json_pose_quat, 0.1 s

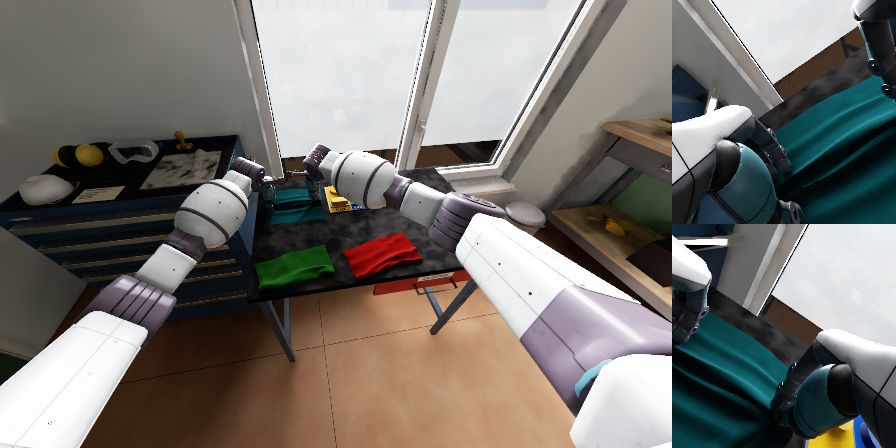R 956 -51 845, 0 0 -100, 100 0 0, 0, tips 21 54 152, 31 64 154, 6 57 153. L 961 131 821, 0 0 -100, -100 1 0, 41, tips 21 -27 154, 30 -88 155, 6 -89 155. Base. Head -10 45. Camera 203 -14 1426, 70 -12 -71, -17 -99 0
{"right": {"position": [0.956, -0.051, 0.845], "rotation": [0.001, 0.708, 0.706, 0.001], "gripper": 0.000, "thumb": [0.021, 0.054, 0.152], "index": [0.031, 0.064, 0.154], "middle": [0.006, 0.057, 0.153]}, "left": {"position": [0.961, 0.131, 0.821], "rotation": [0.001, 0.704, -0.710, 0.001], "gripper": 0.041, "thumb": [0.021, -0.027, 0.154], "index": [0.030, -0.088, 0.155], "middle": [0.006, -0.089, 0.155]}, "base": [0.000, 0.000, 0.000], "head": [-0.173, 0.787]}

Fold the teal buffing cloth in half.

{"right": {"position": [0.957, -0.051, 0.844], "thumb": [0.025, 0.078, 0.142], "index": [0.029, 0.047, 0.147], "middle": [0.007, 0.052, 0.150]}, "left": {"position": [0.961, 0.131, 0.817], "rotation": [0.003, 0.704, -0.710, -0.001], "gripper": 0.030, "thumb": [0.021, -0.034, 0.154], "index": [0.030, -0.082, 0.155], "middle": [0.006, -0.083, 0.155]}, "head": [-0.171, 0.785]}
